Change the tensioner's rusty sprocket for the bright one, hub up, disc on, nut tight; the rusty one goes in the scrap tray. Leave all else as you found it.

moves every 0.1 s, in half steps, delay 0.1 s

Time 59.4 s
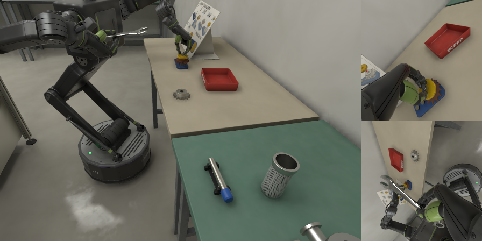C538 R442557442528485595534594505001t515538625i524554626m507554625r490543555l478542550e345559407 L506600529500600500401500484012t514469624i524442626m506444625r490458556l478459551e486530596

L496500498502396500500
L496500498502398502500e498488412
L496500498500414502500t502493498i499505498m500503499e488474426
L496500498500454500500t500499500i500501500m500501500
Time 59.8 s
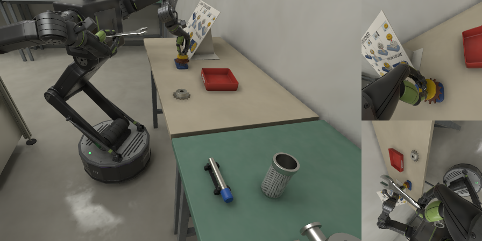C538 R442557442528485595534594505001t515538625i524554626m507554625r490543555l478542550e345559407 L506600529500600500439500421012t514469624i524442626m506443625r490458556l478459551e486527579

L498500498500494498500t500502500i500499500m500499500
L498500500498518500500t500505500i500497499m500497499
L500500500498540500500t500508500i499491499m500490499r500501501l500501501
L500500500498572500500t501505500i500491499m500490499r501503503l500501504e494488546
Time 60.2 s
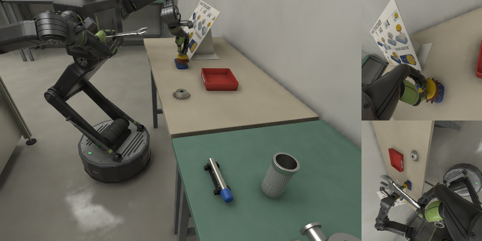C538 R442557442528485595534594505001t515538625i524554626m507554625r490543555l478542550e345559407 L505600528500600500440500420019t514472624i524438626m506440625r490458556l478459551e485527580

L500498502498594498500t501501501i499494500m500491500r500501506l500501503
L498498506498602498500t501498500i500499500m500498500r500501505l501501506
L500496506498606498500i500502500e487506598
L500498504498608500500t500499500m500502500r500500502
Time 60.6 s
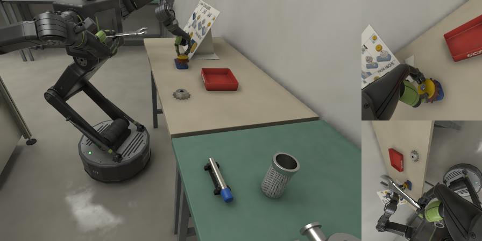C538 R442557442528485595534594505001t515538625i524554626m507554625r490543555l478542550e345559407 L506600528500600500403500476029t515475624i524431625m506430625r490460562l478460557e483526598

L500498502498606500500r500500502
L500498502498602500500r500500502l500500501e477532592
L500496502498598498500r500500502
L500496502498588498500r500500502
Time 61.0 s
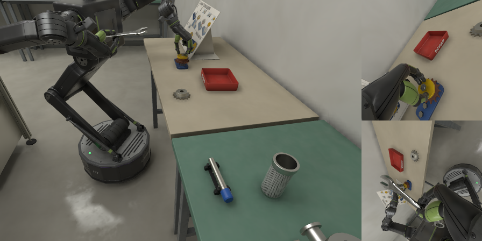C538 R442557442528485595534594505001t515538625i524554626m507554625r490543555l478542550e345559407 L505600528499600501414499551027t515474624i524432625m506432625r490460564l478460559e479533617

L500498502498578500500
L502498502498572500500
L502498502498570500500
L502498502498570500500e512552508
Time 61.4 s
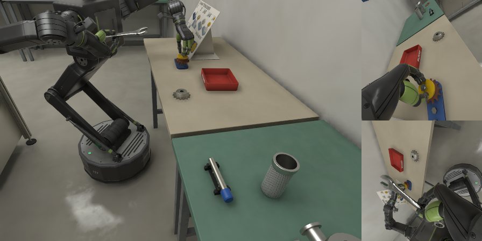C538 R442557442528485595534594505001t515538625i524554626m507554625r490543555l478542550e345559407 L505600528500600501455499590027t515474625i524432625m506432625r490460566l478460559e478539623

L500498502498574500500e522574496
L500500504500586500500e528586484
L500500504500594500500
L500498502498600500500
